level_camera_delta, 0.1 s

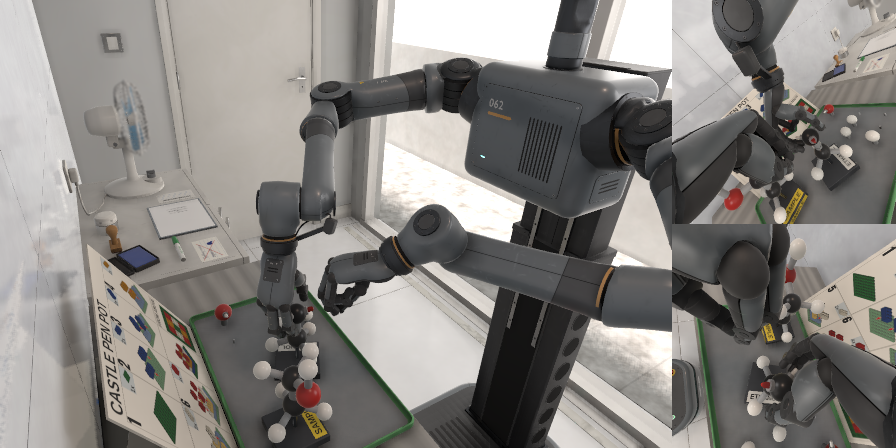R -65 539 655, 22 91 36, -30 42 -86, 56, tips 17 10 124, 27 83 125, 6 83 125, -13 40 66. L 12 484 611, -24 97 4, 97 25 -3, 0, tips 17 -40 123, 24 -52 124, 6 -49 124, -13 -42 61. Base. Camera 1481, 1 47 88, 100 -2 0

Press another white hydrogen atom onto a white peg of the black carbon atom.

R496484494500500500499t500500500i500500500m500500500r500500500 L500500500t501497500i500502499m500500500r500500500 B500500500
